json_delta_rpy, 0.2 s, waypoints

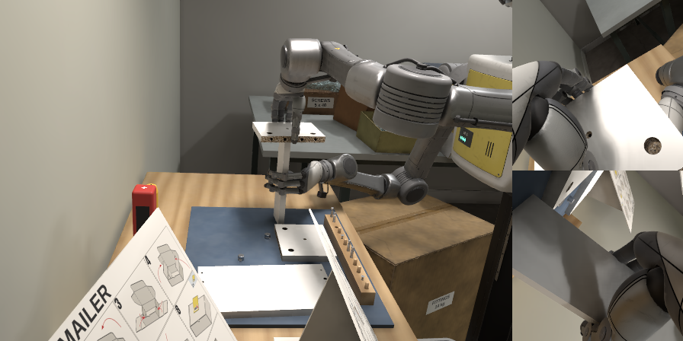R 606 -142 127, 99 -16 4, 16 99 1, 22, tips 15 27 131, 25 72 133, 7 60 133, -10 69 129. L 565 -117 269, -4 -2 -100, -6 100 -2, 104, tips 8 18 128, 26 -124 129, 7 -123 130, -11 -123 126. Base. Camera 805 1023 590, -13 -93 -35, -99 12 6

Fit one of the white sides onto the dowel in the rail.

{"right": {"position": {"x": -0.5, "y": 0.7, "z": -1.0}, "rotation": {"roll": -0.2, "pitch": -0.1, "yaw": -0.1}, "grip": 0.07, "thumb": {"thumb_x": -7.0, "thumb_y": 39.0, "thumb_z": -15.1}, "index": {"index_x": -1.2, "index_y": -13.4, "index_z": -3.3}, "middle": {"middle_x": -0.6, "middle_y": -5.3, "middle_z": -2.2}, "ring": {"ring_x": 0.0, "ring_y": -5.6, "ring_z": -1.8}}, "left": {"position": {"x": -0.4, "y": -0.2, "z": -8.8}, "rotation": {"roll": 0.3, "pitch": 0.1, "yaw": 0.0}, "thumb": {"thumb_x": -3.0, "thumb_y": -23.8, "thumb_z": 5.0}, "index": {"index_x": -0.4, "index_y": 8.9, "index_z": 3.5}, "middle": {"middle_x": -0.2, "middle_y": 7.8, "middle_z": 1.9}, "ring": {"ring_x": 0.0, "ring_y": 6.0, "ring_z": 2.0}}, "base": {"forward": 0.0, "left": -0.1, "turn_left": 0.0}}
